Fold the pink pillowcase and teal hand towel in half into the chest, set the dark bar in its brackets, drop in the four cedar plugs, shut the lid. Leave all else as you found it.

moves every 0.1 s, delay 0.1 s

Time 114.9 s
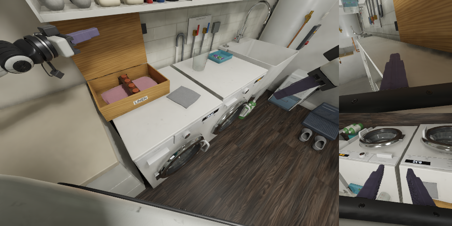C549 R595563319509586549410529466052e631514224 L429537382547499589411499547000e366540254

B500500564
L500499500 B500500558
B500500548
B500500533
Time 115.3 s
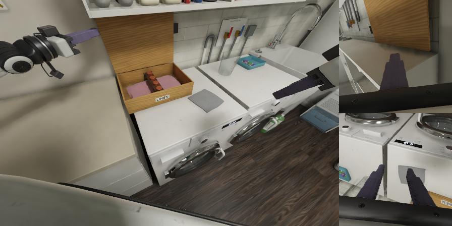C549 R594563319509587549410529466052e631514225 L429537382547499589411499547000e366540254

L501500500 B500500516
R502500499 L502500501
L502499501
hold
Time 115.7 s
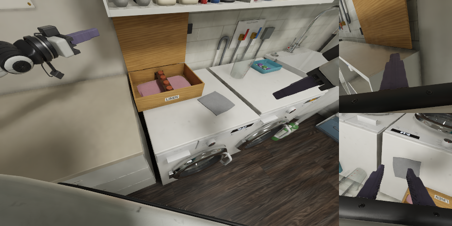C549 R595563319509587549410529466052e631514224 L430537382547499588412499547000e366540254

hold
L499500505
L499500510
L500500511
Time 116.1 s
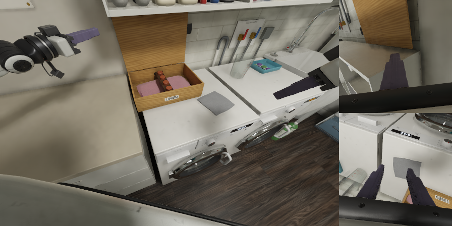C549 R595563319509586549410529466052e631514224 L429537383547499589411499547000e367540255

L499500510
L498500509
Re501500500 L498499509e503503507
L498500509e503506508
